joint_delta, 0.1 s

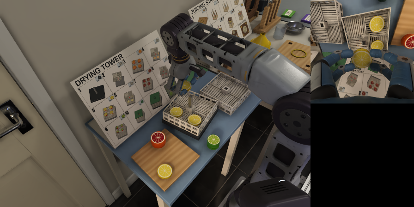R joints 7 -4 97 -9 85 -99, 690 -83 962, 3 -16 -99, -5 99 -16, 33, tips 19 -26 130, 18 24 130, -18 26 130, -18 -26 131. Torso joints 80. Camera 301 393 1538, 52 -44 -73, -71 -70 -9

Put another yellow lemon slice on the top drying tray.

R532523517487453486485t500502499i500496498m500495498r500506497
